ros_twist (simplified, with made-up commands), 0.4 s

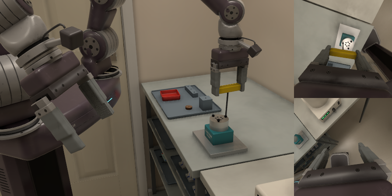R 322 -245 280, 47 11 -87, 8 -99 -8, 94. L 468 233 184, -1 0 -100, -74 -67 1, 75. Base. Camera 601 -594 503, -41 83 -38, 91 41 -7

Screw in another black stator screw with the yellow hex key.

right_twist: {linear: {x: -0.001, y: 0.000, z: 0.000}, angular: {x: 0.00, y: 0.00, z: 0.00}}
right_gripper: {position: 0.094}
left_twist: {linear: {x: -0.008, y: -0.004, z: 0.000}, angular: {x: -0.02, y: -0.01, z: -2.13}}
left_gripper: {position: 0.065}
cmd_vel: {linear: {x: 0.000, y: 0.000}, angular: {z: 0.000}}
